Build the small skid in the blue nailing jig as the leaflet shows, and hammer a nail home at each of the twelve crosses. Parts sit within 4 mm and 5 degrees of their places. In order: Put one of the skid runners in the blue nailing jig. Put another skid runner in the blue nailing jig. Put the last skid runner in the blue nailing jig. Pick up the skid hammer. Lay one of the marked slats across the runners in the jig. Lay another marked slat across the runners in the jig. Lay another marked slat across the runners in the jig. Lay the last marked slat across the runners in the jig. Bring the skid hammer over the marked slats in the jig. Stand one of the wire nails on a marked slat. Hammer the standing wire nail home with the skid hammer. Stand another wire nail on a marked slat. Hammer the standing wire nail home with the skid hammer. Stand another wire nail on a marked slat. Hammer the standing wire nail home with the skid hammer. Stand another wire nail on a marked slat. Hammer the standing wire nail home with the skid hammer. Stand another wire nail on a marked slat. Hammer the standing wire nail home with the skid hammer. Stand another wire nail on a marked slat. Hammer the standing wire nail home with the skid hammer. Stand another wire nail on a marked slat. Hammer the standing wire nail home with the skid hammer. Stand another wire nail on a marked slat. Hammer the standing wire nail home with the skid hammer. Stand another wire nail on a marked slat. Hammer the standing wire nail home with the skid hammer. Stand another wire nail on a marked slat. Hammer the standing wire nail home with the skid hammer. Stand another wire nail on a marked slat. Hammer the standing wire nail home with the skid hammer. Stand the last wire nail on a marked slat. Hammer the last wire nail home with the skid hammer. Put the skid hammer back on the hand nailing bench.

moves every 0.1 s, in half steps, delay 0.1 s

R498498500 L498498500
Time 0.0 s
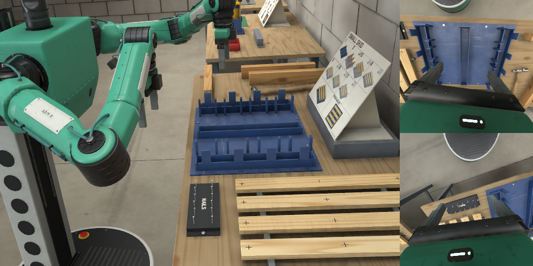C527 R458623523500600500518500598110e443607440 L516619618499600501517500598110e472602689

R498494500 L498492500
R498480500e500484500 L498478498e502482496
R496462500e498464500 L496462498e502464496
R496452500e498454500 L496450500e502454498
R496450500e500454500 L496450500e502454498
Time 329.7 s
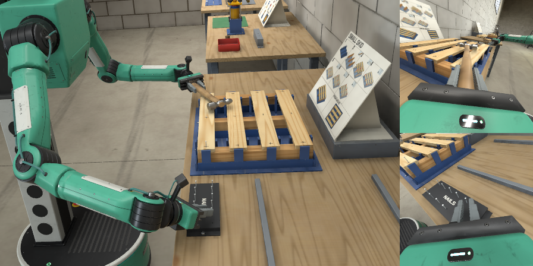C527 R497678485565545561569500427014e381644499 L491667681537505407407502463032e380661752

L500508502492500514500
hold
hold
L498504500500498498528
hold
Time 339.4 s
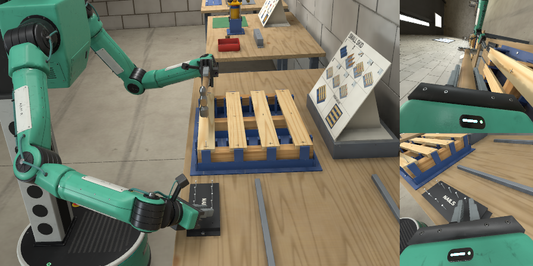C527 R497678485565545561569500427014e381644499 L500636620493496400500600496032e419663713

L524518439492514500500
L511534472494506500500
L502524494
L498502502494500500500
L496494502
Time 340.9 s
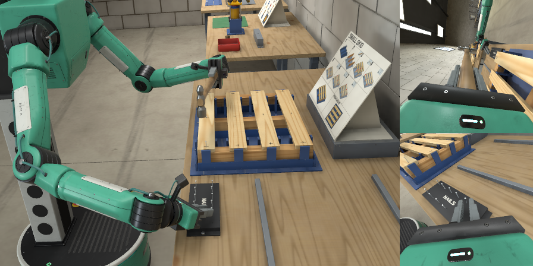C527 R497678485565545561569500428014e381644499 L503638607483501401500600501032e430656700

L498404510466500507500e500500486
L492290508446498509500e503500472
L492358508468500505500e507496480
L498548502516500498500e506496508
L506732496570500488500e511490534
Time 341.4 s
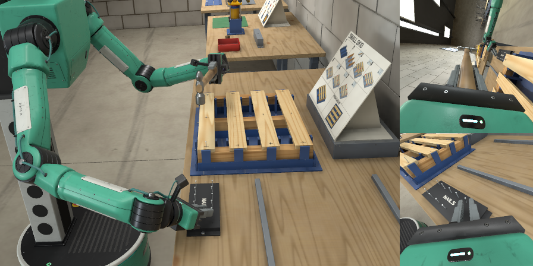C527 R497678485565545561569500428014e381644499 L503626608483488402498599488032e431655700

L506672502e509492522
L496404508468500505500e500502482
L492288508444498510500e503500472
L492354508470500505500e507496480
L498544502520500497500
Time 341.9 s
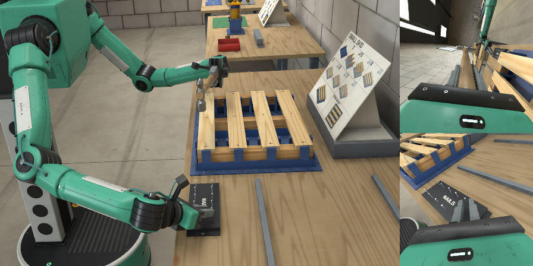C527 R497678485565545561569500428014e381644499 L504625608483488402498599488032e431655700

L506732494572500488500
L506672500550500491500
L496402506466500505500
L492288506444498512500
L492356508
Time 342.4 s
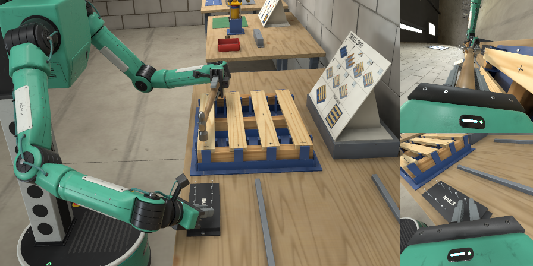C527 R497678485565545561569500428014e381645499 L504635607483497402499600497035e431656701

L494460508
hold
L500494504
L500496502
L504500502494500502500
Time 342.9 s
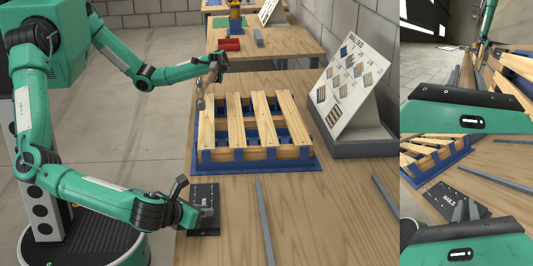C527 R497678485565545561569500428014e381645499 L504625608483492402498600492032e432655700

L508586498520500497500e506492510
L506732494566500488500e509488532
L502674502e505496522
L494406508468500507500e495506480
L492290506442500512500e501502468
